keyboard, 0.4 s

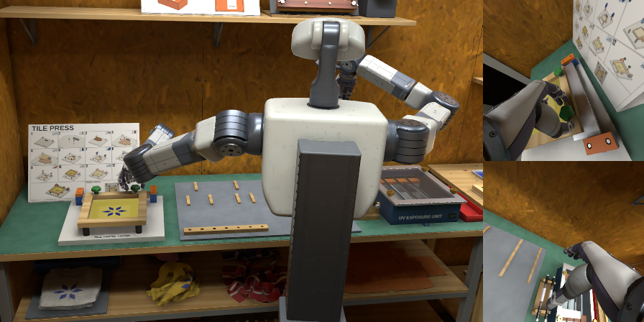R 363 463 1789, 0 100 0, 4 0 100, 96, tips 15 -12 123, 21 106 124, 4 106 125, -13 107 122, -28 104 102. L -367 770 1723, 0 100 1, 95 0 30, 43, tips 15 -18 124, 24 -75 126, 7 -75 125, -10 -40 66, -22 -39 60. Base. Camera 869, 1 36 93, 100 -4 0

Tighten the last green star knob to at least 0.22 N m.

L> d1 q14 x16 thumb 0 -9 0 index -1 10 0 middle 0 9 0
